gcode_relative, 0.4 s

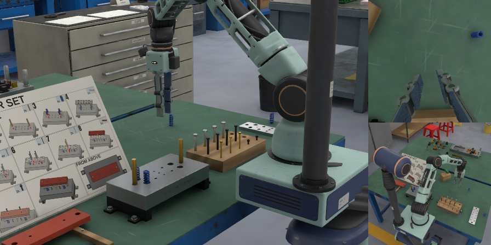R 574 -135 930, -2 0 -100, 22 -98 -1, 32. Base. Camera -624 1220 1484, 60 -73 -32, -77 -63 -1

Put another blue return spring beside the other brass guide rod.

G91 G1 X50.4 Y-78.4 Z-12.3 A0.0 B0.0 C7.6 S31.9
